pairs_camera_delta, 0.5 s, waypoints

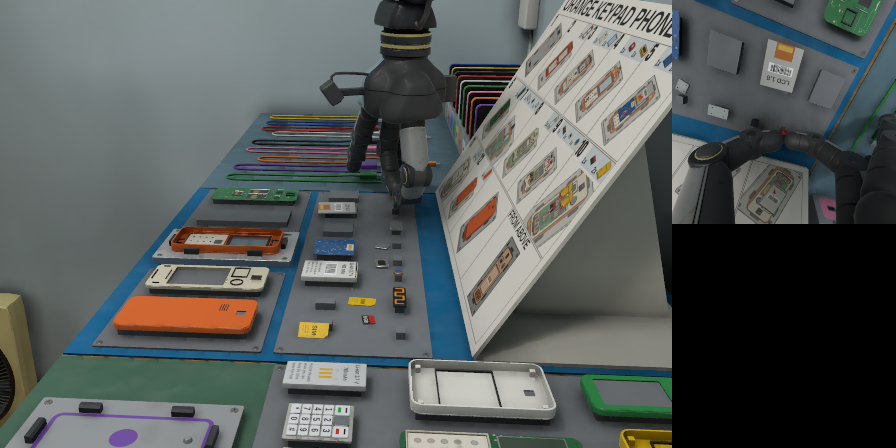R 80 -35 877, -1 93 37, -21 -36 91, 2, tips 0 -14 158, 30 121 161, 0 11 160, -30 121 161. Camera 293, 0 -94 -35

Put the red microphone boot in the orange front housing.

position x=-50 y=-8 z=-35 rotation rx=+0.0 ry=-0.1 rz=-0.3 grip=-2 thumb thumb_x=+0 thumb_y=+0 thumb_z=-1 index index_x=+0 index_y=+0 index_z=+0 middle middle_x=+0 middle_y=-2 middle_z=-1 ring ring_x=+0 ring_y=+0 ring_z=+0
